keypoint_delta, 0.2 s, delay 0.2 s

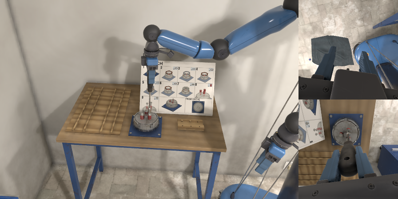R 14 618 1100, -1 100 0, 12 0 -99, 31. L 437 776 707, -34 94 -1, 42 16 89, 50. Base. Camera 920, 1 56 83, 100 -1 0

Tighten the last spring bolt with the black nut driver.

R498503503472500472532500530 L500500500 B500500500
